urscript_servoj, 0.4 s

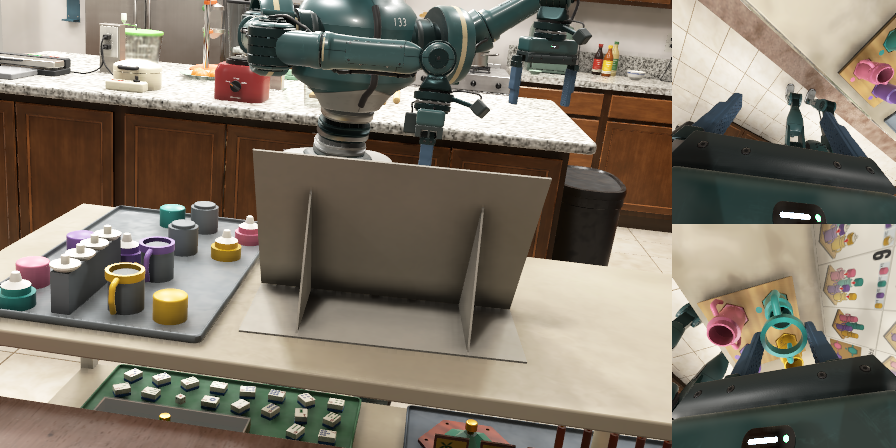R joints 90 12 -89 77 -99 91 0, 531 -28 182, 14 -8 -99, 89 -42 16, 57. L joints -22 127 34 117 123 -80 42, 372 283 310, 0 0 -100, 0 -100 0, 110. Torso joints 448. Base. Camera 1753 -590 494, -91 30 -29, 29 95 8
servoj([1.5711, 0.2146, -1.5570, 1.3501, -1.7329, 1.5951, 0.0020]) # right
rq_move(124) # right
servoj([-0.3866, 2.2212, 0.5858, 2.0420, 2.1528, -1.3978, 0.7343]) # left
rq_move(0) # left
set_torso([0.448])
set_base([0.000, 0.000, 0.0000])

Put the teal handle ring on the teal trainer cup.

servoj([1.5078, 0.2084, -1.5945, 1.3402, -1.7823, 1.5272, 0.0081]) # right
rq_move(147) # right
set_base([0.000, 0.000, -0.0002])
